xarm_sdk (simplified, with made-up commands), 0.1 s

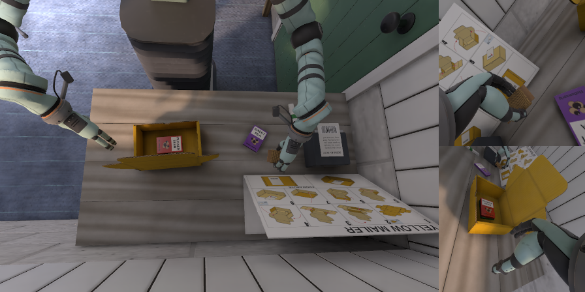R 513 -167 887, 0 -1 -100, 63 77 0, 70, tips 13 -2 105, 18 81 106, 4 81 105. L 566 363 835, 0 0 -100, -98 19 0, 39, tips 14 -14 104, 18 -66 105, 4 -66 105. Base. Camera 671 124 1500, -20 7 -98, 1 100 7
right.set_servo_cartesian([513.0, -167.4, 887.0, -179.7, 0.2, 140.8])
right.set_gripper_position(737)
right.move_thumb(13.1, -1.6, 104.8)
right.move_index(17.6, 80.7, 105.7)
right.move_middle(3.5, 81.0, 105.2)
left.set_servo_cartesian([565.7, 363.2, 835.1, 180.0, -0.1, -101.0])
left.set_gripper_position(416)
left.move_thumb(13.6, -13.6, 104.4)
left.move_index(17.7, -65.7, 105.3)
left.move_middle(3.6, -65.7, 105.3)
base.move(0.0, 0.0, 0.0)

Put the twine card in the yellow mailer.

right.set_servo_cartesian([513.2, -167.7, 887.0, -179.8, 0.2, 140.8])
right.move_thumb(13.0, -1.6, 104.8)
right.move_index(17.6, 81.0, 105.9)
right.move_middle(3.6, 81.3, 105.4)
left.set_servo_cartesian([561.9, 334.9, 859.3, 179.9, -0.1, -99.0])
left.set_gripper_position(263)
left.move_thumb(15.0, -35.1, 99.4)
left.move_index(16.9, -51.8, 102.4)
left.move_middle(3.8, -57.0, 103.4)
